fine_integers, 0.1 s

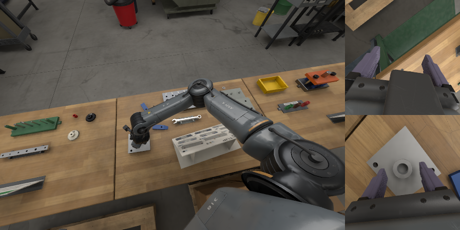R 488 -2 60, 31 16 -94, 47 -88 0, 70. L 314 475 120, 27 22 -94, 91 28 32, 94. Base. Head -41 63. Camera 207 -42 777, 34 -30 -89, -66 -75 0
48827,-218,6017,-29231,-7274,-5234,6980,31418,47450,12032,17618,24388,5170,9400,0,0,0,-7221,10994

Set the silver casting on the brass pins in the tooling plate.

49441,28,4414,-29176,-7240,-5347,6980,31408,47412,12019,17620,24385,5162,9400,-2,-5,-1,-7198,10995
